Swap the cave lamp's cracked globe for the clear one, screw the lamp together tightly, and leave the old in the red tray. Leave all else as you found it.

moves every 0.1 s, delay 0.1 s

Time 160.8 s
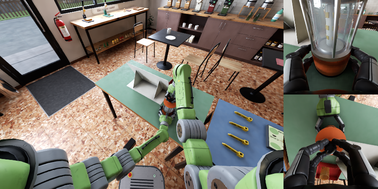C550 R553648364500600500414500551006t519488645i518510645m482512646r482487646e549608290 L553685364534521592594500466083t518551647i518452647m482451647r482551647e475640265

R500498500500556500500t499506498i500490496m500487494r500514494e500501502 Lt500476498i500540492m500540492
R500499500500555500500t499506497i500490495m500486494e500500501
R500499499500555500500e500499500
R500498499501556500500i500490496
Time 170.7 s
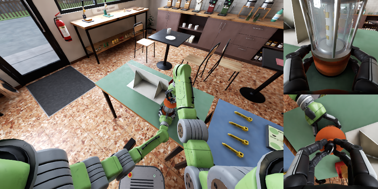C550 R553648364500600500442500582009t518487645i518512645m482510643r482488645e549605290 L553685364534521592594500465083t519551647i518452647m482451647r482551647e475641265

R499498499500505500500t500521488i500468480m500472483r500531481
R499498499500512500500t499520489i500468481m500472484
R499498499500517500500t499522487i500465477m500469480r500535478
R499499498500519500500t499525485i500462474m500466477r500538474
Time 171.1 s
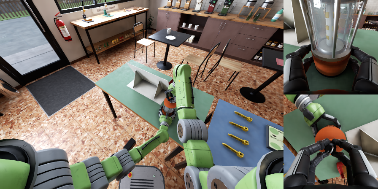C550 R553648364500600500449500586004t520491643i518511644m482508643r482490644e549606290 L553685364534521592594500465083t519551647i518452647m482451647r482551647e474641265

R499499498500520500500e500501501
R499499498500519500500t498524486i500463474m500467477r500537475
R499500498500519500500t498522487i500463475m500467478r500536476
R499500498499520500500t498521488i500464477m500468479r500535477
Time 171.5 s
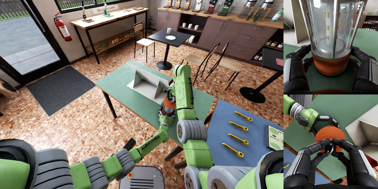C550 R553648364500600501473499596002t520492643i518510645m482508643r482490644e549607289 L553686364535521591594500465083t519551647i518452647m482451647r482551647e474641265

R499500498499516501500i500465478m500469480r500534478
Rt498520489i500466479m500470481r500534479
R499500498500504500500i500467479m500470482r500533480
Ri500467480m500471483r500532481
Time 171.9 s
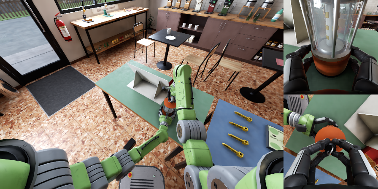C550 R553648364500600501492499600003t520492644i518510645m482508643r482490644e549609290 L553686364535521591593500464083t519551647i518452647m482451647r482551647e474641265

Rt498519490i500468481m500472483r500531481
R499500499499500501500t499516492i500472484m500475486r500528484
R499500499499498501500t499504497i500487493m500490495r500512493
R499500499500495500500t499490502i500506501m500509502r500493501
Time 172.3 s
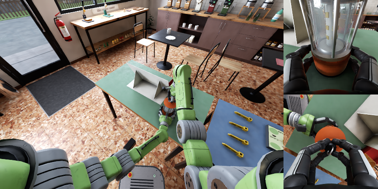C550 R553648364500600500491500600003t520492644i518511645m482508643r482490645e549608290 L553686364535521591593500464083t519551647i518452647m482451647r482551647e474641265

R499499499500492500500t499484503i500513502m500516503r500486502 L499499500
R499496498500492500500t499483503i500515502m500519503r500485502
R499492499t498487502i500514501m500517503r500485502
R499486499t499497500i500505500m500506501r500494501
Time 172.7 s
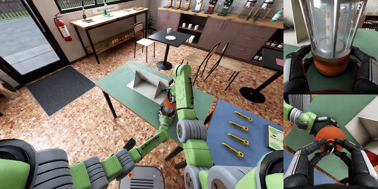C550 R553647364500600500480500598031t519476647i518522647m482522646r482478646e549607290 L553686364535521591594500465083t519551647i518452647m482451647r482551647e474641265

R499481499t499501500i500500499m500500501r500499500e500480502 Le502500501
R499476499i500498500m500497500r500503500e500473501 Le502501501
R499471499t500502500i500498500e500471502 Le502501501
R499475499e500477503 Le502501501
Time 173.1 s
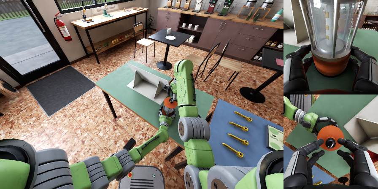C550 R553640364500600500481500598034t518475647i518525646m482525647r482474647e549600290 L553686364535521591594500465083t519551647i518452647m482451647r482551647e474641265

R499488499
R499497499
hold
hold
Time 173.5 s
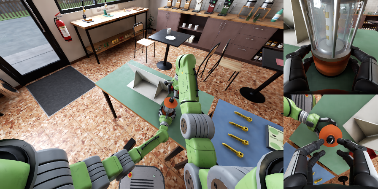C550 R553634364500600500481500598032t518476647i518524646m482524647r482476647e549594290 L553686364535521591594500465083t519551647i518452647m482451647r482551647e474642265

R500493500t500495500i500505500m500505499r500495500 Lt500488500i500521498m500521498r500478499
R500487500t500489500i500511500m500510499r500489500 L499498500t500501500i500500501m500500501r500500501
R499490500t500484500i500516500m500516500r500484500 Li500499500m500499500r500501500
Rt500483500i500518500m500518500r500482500 Lt500501500i500498500m500499500r500501500
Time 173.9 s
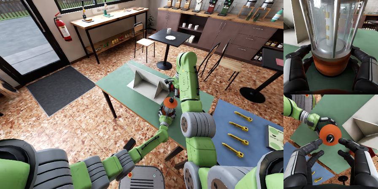C550 R553631364500600500481500598050t518466647i518533647m482532646r482468647e549592291 L553686364534521592594500465087t519553647i518450647m482449647r482554647e474642264

R499499499i500513500m500513500 Lt500501500i500498500m500499500r500501500
Lt500502500i500498500m500498500r500502500
Lt500508500i500492500m500491500r500508500
L498498497t500513500i500486500m500486500r500514500
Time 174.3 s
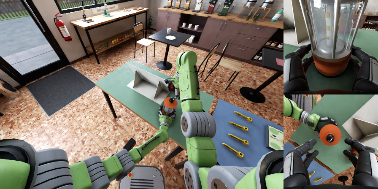C550 R553631364500600500481500598074t518455647i518545647m482545647r482455647e549592290 L553685364534521592594500465091t519555647i518448647m482448647r482555647e474641264

L495496488t500512501i500483500m500483500r500517500
L492494478t500510500r500510500
L490494473r500503500
L489493472
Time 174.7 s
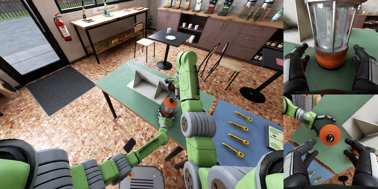C550 R553631364500600500481500598074t518455647i518545647m482545646r482455647e549592290 L550684356534521592594500465124t519570647i518430647m482429647r482572647e468644258

L489490472
R499499499 L489486472
L489479469
L489474468
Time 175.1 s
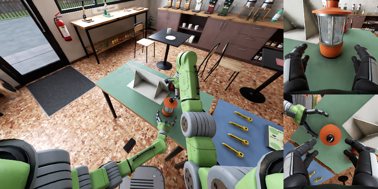C550 R553631364500600500481500598075t518455647i518545647m482545646r482455647e549592290 L546679345534521592594500465125t519571647i518430647m482429647r482571647e461645253

L493481479
L497493493
hold
L500500500
